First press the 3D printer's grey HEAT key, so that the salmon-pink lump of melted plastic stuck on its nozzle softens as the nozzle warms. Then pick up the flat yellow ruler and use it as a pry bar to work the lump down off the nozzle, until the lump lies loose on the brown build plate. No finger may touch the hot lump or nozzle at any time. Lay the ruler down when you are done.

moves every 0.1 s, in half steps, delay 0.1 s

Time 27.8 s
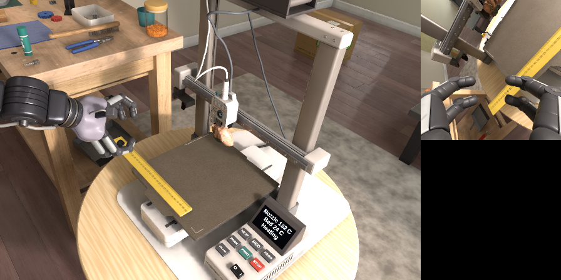C539 R466626417560561552499565424045t518469631i518531631m482531631r482469631e404589383

R494492505541538527500
R494492505541536527500
R494490505540534526500
R497494503526522517500
R499498501
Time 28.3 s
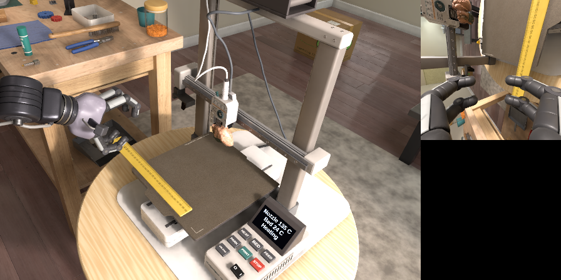C539 R465624418563557553461582458045t518469631i518531631m482531631r482469631e401589384

hold
hold
hold
Rt500495505i500505505m500505505r500495505
Rt500484513i500519514m500518514r500481514
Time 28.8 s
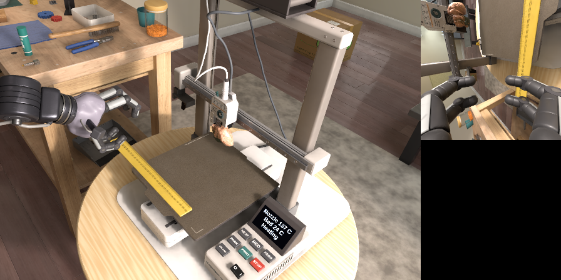C539 R464624418563556553457583464045t518469631i518531631m482531631r482469631e401589384

Rt500469516i500534516m500533516r500467516
Rt500467511i500537511m500536511r500463511
Rt500474503i500525503r500475503
Rt500486499i500512499m500512499r500488499
hold
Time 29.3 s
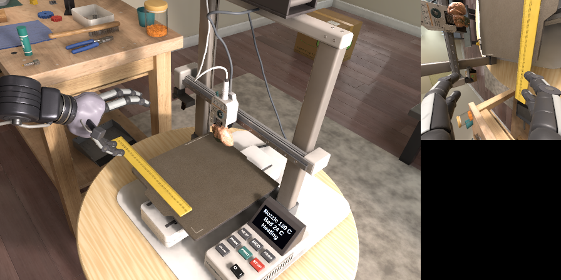C539 R464624418563556553457583464122t519433648i518571647m482570647r482429647e401589384

hold
Rt500499500m500501500
R500508500e500508500
R500524500e500522500
R500542500e500538500
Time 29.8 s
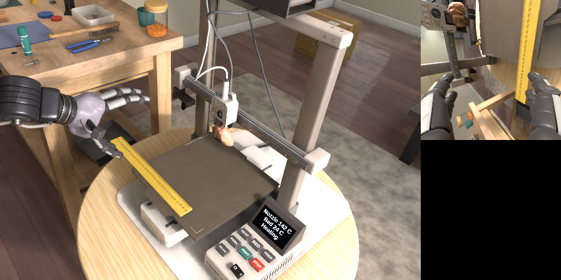C539 R464624418563556553457583464126t519426647i518574646m482574646r482426646e401589384

R500554500e503546500
R500560500e506546503
R500556500e504546502
R500554500e503546500
R500552500e500546500
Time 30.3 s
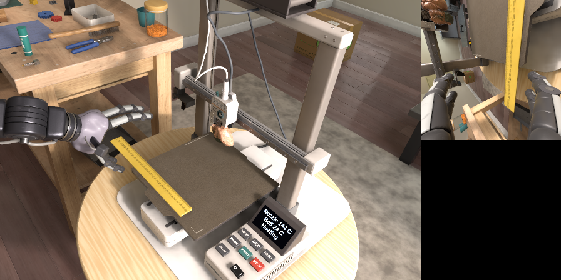C539 R464636418562558552456581463126t519426647i518574646m482574647r482426646e401601384

R500552500e500546500
R500544500e499546499
R500532500e497538497
hold
hold
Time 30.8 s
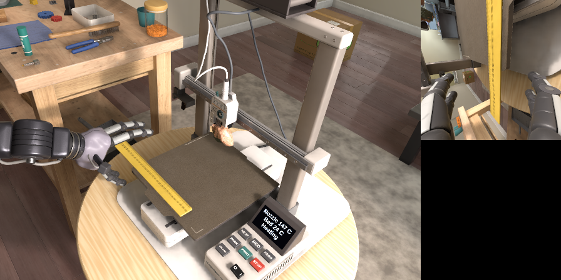C539 R464648418563557553457582464126t519426647i518574646m482574647r482426646e401613384

hold
hold
hold
Rt500504500i500496500m500496500r500505500
Rt500510500i500490500m500490500r500511500
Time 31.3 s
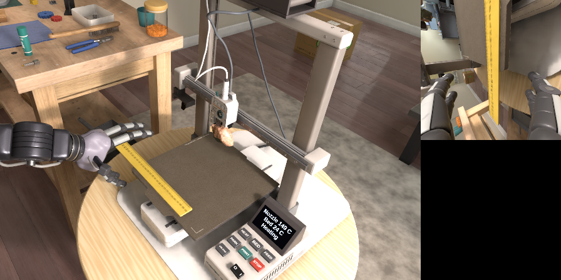C539 R464648418563556553457583464126t519426647i518574646m482574647r482426646e401613384

Rt500512500i500488500m500488500r500513500
Rt500510500i500488500m500489500r500512500
Rt500507500i500489500m500489500r500512500
Rt500506500i500488500m500489500r500512500
Rt500505500i500488500m500489500r500512500
